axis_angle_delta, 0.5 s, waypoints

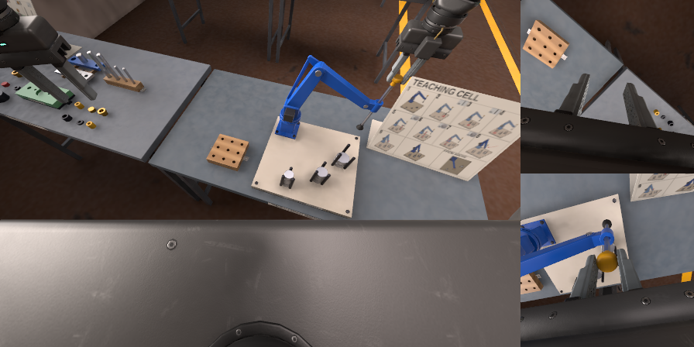R 576 -396 328, 0 0 -100, -33 -95 0, 27. L 420 389 402, 0 0 -100, -15 99 0, 48. Base. Head 0 64. Camera 112 0 657, 43 0 -90, 0 -100 0

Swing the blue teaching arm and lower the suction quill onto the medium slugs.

right position: -3.0 1.5 0.0; rotation: -0.01 -0.01 -1.00 6.9; gripper: 0.0
left position: 0.1 0.1 0.1; rotation: 0.12 -0.99 -0.01 0.1
base: 0.0 0.0 0.0
head: 0.0 -0.1
